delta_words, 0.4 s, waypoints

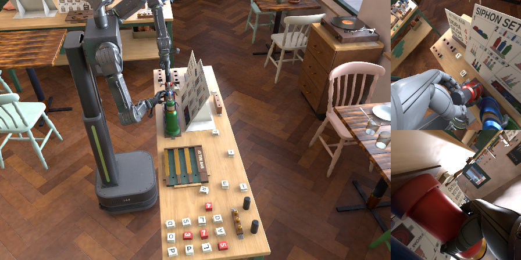R -171 1200 1668, 99 0 11, -11 0 99, 65, tips 13 1 105, 18 79 105, 3 79 105, -11 80 103, -23 79 90. L -173 1019 1670, 6 89 -46, 12 -46 -88, 31, tips 12 -17 104, 20 -61 105, 4 -61 105, -8 -34 51, -18 -34 46. Base. Camera 1312, 0 66 75, 100 1 0

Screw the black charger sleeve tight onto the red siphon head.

R left 1 ccw 1 close 15t500524499i500487501m500493500r500497500l500498501 L right 1 up 1 near 1 tipnear 1 cw 49 close 14t503479494i499511498m500512496r500500497l500500497 B500499500
